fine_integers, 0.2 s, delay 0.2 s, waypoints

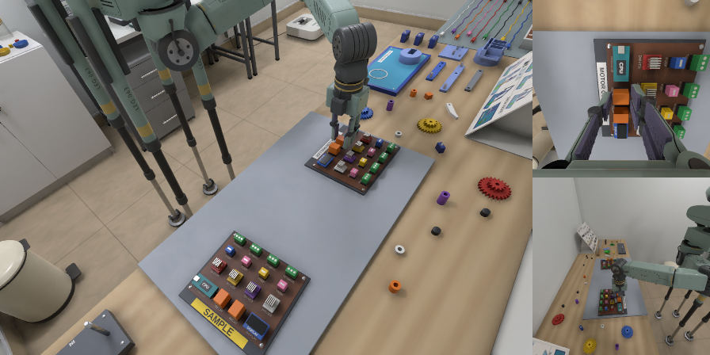R 691 110 53, 0 0 -100, 100 -5 0, 30. Base. Camera 931 -441 570, -47 47 -75, 78 61 -10
69126,10979,5284,22746,21655,0,3004,0,0,0

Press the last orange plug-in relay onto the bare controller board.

69345,11254,7843,22741,21654,-3,3004,-64,24,1
